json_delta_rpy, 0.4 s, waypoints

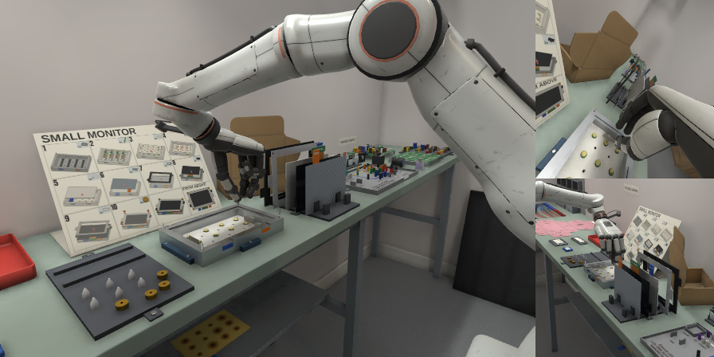R 717 -76 101, -1 -18 -98, 3 -98 18, 11, tips 21 50 176, 34 83 178, 9 83 178, -14 58 87, -31 56 79. Base. Camera 129 449 339, 66 -71 -25, -73 -68 -2

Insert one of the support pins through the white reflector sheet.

{"arm": {"position": {"x": 0.1, "y": 0.7, "z": -1.0}, "rotation": {"roll": 0.1, "pitch": 0.1, "yaw": 0.0}, "grip": 0.10, "thumb": {"thumb_x": 0.0, "thumb_y": -4.4, "thumb_z": 1.0}, "index": {"index_x": 0.0, "index_y": 5.3, "index_z": 2.0}, "middle": {"middle_x": 0.0, "middle_y": -1.5, "middle_z": -1.8}, "ring": {"ring_x": 0.0, "ring_y": -0.4, "ring_z": 4.5}, "little": {"little_x": 1.0, "little_y": -1.0, "little_z": 6.0}}, "base": {"forward": 0.0, "left": 0.1, "turn_left": 0.0}}
